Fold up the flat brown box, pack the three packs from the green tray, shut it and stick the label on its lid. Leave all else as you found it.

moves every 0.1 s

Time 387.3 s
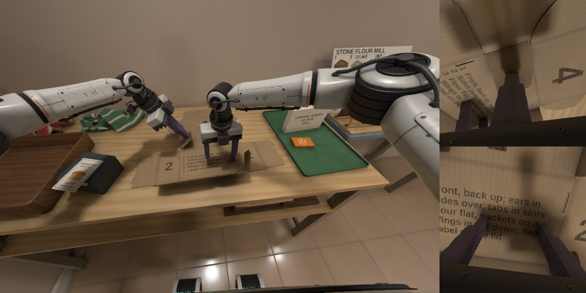C545 R501611342500600500599500516085e563523306 L468602368549587511497490599000e400533294 E497546

L514521506499504494500
L508517504500501498500
L503510503500500499500
L500504502
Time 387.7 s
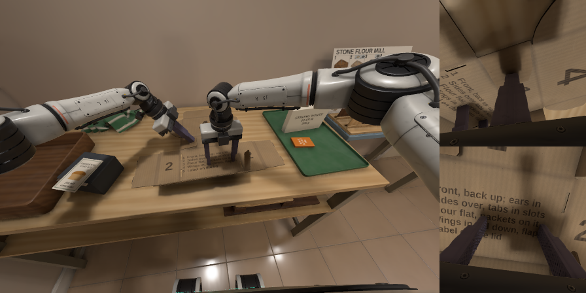C545 R501611342500600500599500516085e563523306 L471607368552585509499491600000e404539296 E497546

L495493501500499501500e496490499
L490484499501499503500
L483480498502498507500
L480481497503499511500
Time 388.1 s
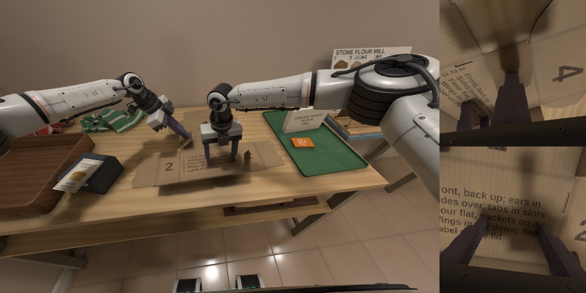C545 R501611342500600500599500516085e563523306 L466600367546588512497487599000e401533294 E497546

L483483498503505511500
L488486500503511509500
L490488502503514508500
L491489502502515508500
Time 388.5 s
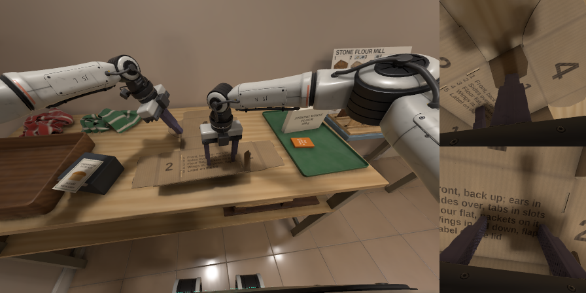C545 R501611342500600500599500516085e563523306 L460593367535593511516482597000e400526294 E497546

L492489502502515508500
L492490502502514507500
L493493502501511505500
L495496502501507503500
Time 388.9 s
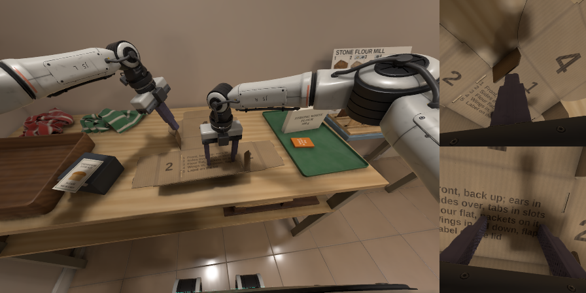C545 R501611342500600500599500516085e563523306 L457588367528596508536482592000e404523295 E497546

L497499502501504502500
L498500502500502502500
hold
hold
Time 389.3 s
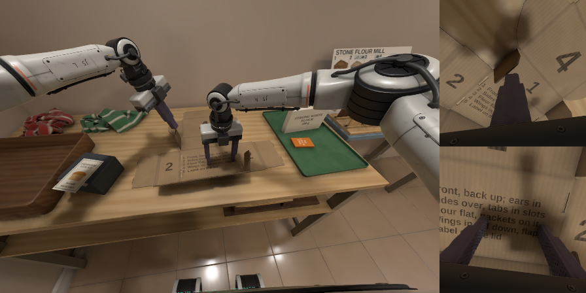C545 R501611342500600500599500516085e563523306 L457588367526596508538482590000e404522295 E497546

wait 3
L500503502
L500503502500501500500
hold
hold
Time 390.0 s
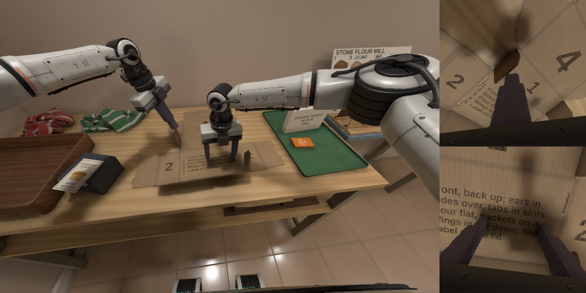C545 R501611342500600500599500516085e563523306 L457588367526596508539481590000e404523295 E497546

L500503502499505501536
L500503502499511502500
L500503503500518504500
L499504504500524506500
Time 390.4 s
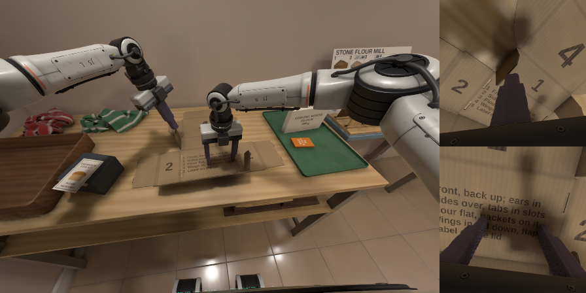C545 R501611342500600500599500516085e563523306 L457588367524597504554483583000e408523297 E497546

L499504504500528508500
L499503504500530508500
L498503505499530508500
L498504505499529507500
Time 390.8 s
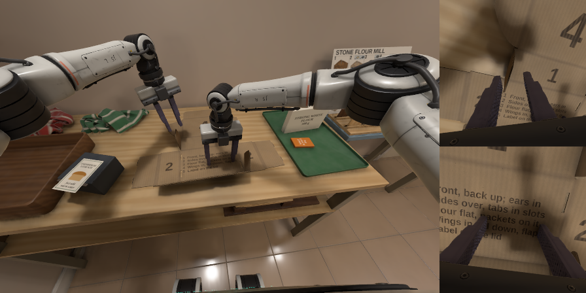C545 R501611342500600500599500516085e563523306 L456589368513599496585491551036e422524301 E497546

L499504505500527507500
L498504505500524506500
L499503504500516504500
L499504503500509503500
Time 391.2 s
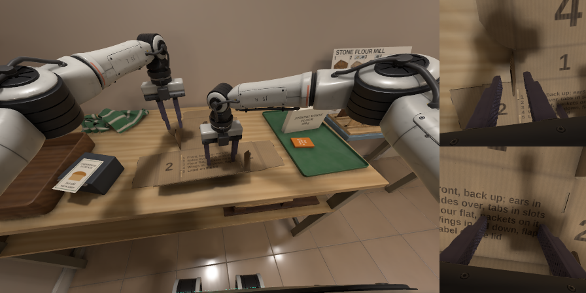C545 R501611342500600500599500516085e563523306 L456589369503600493598499519036e432525303 E497546

L499511503
L500519502500501500500
L500526502
L500529502
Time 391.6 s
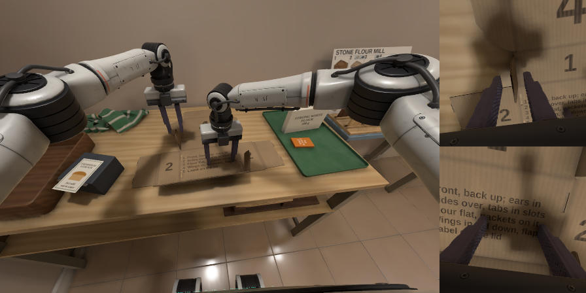C545 R501611342500600500599500516085e563523306 L456596369501600494599500516036e432528303 E497546

L500525502
L499518502
L499510502
hold
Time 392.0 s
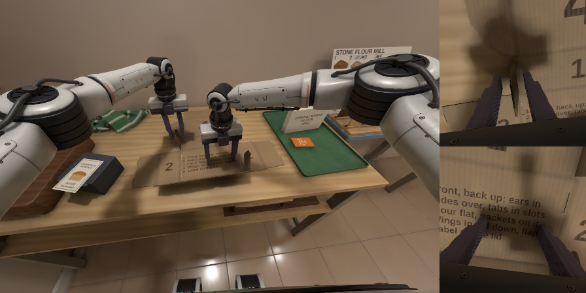C545 R501611342500600500599500516085e563523306 L456603369501600493599500516036e431532303 E497546

hold
hold
L500502502499500500494
hold
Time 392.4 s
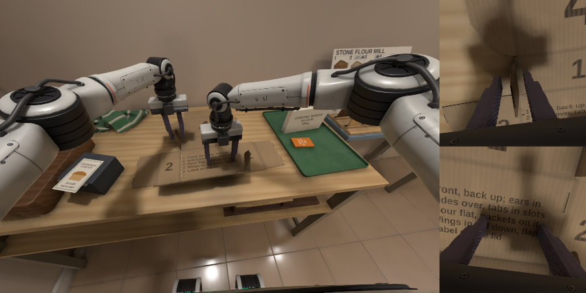C545 R501611342500600500599500516085e563523306 L456604369501600493599500516036e432532303 E497546

hold
L500502502500500500500
L500502502500500500494
hold
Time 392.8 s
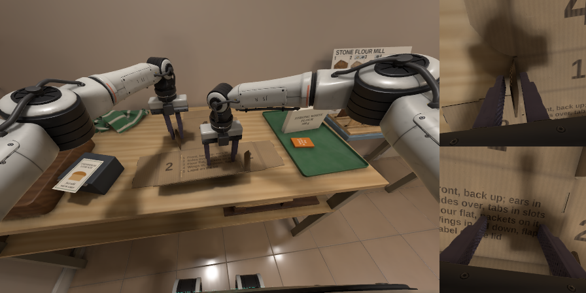C545 R501611342500600500599500516085e563523306 L456604369501600493599500516025e432532303 E497546

L500502501500500500494
hold
L499502502500500500494
hold
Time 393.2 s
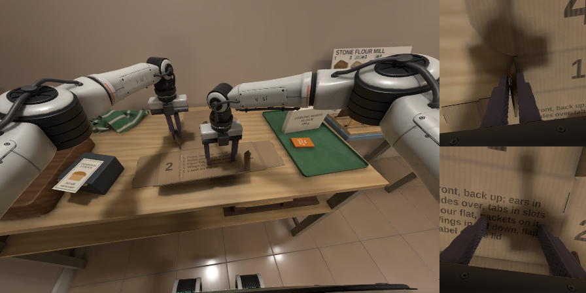C545 R501611342500600500599500516085e563523306 L456603369501600494599500516013e431532303 E497546

L500502502499500500496
hold
L500502502500500500497
hold
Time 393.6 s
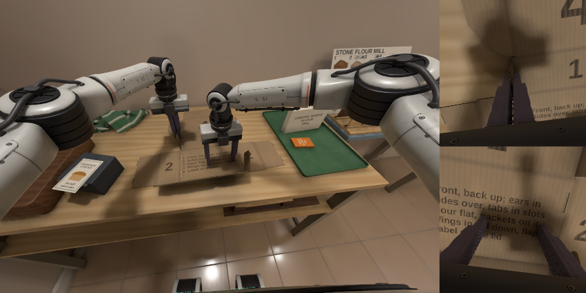C545 R501611342500600500599500516085e563523306 L457603369502600494599499515003e432532303 E497546

L496502501499500501497
hold
L497499497
L501493489499500501504
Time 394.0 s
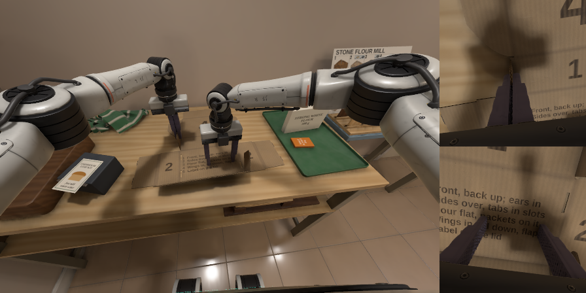C545 R501611341500600500599500517085e563523305 L457603369501600495599499516002e430531303 E497546

L503488484501500502500
L506487481505500501500e465478491
L507489481508500501500
L507492482512501502504
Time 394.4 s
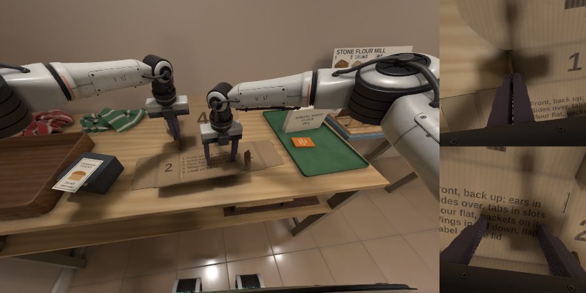C545 R501611341500600500598500518085e564523305 L458599362497600509598501517003e415523299 E497546

L507495484517502503500
L506497484520502503500
L506499485520502503500
L506502485520501503500
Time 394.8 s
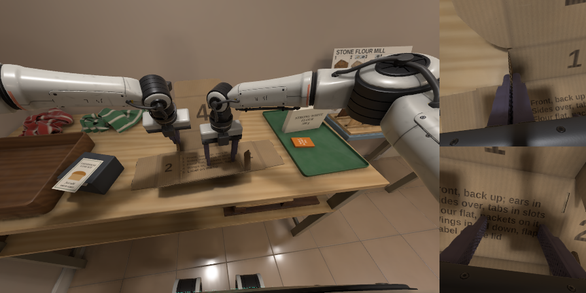C545 R501611341500600500598500518085e564523306 L459597357492590542599501517002e403516293 E497546

L506504485521501503500
L505507486522502503500
L505509486521502503500
L505511487519501503500
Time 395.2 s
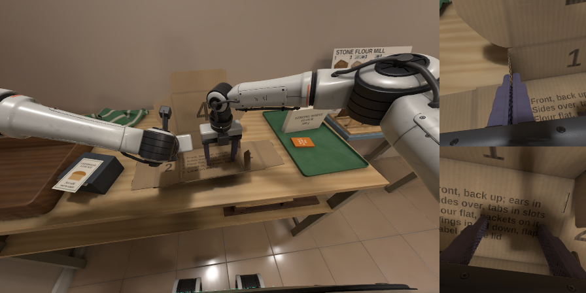C545 R501611341500600500598500518085e563523306 L459598351487568573599501517002e401517293 E497546

L506512488516501503500
L505511491510501501500
L505509494504502500500
hold
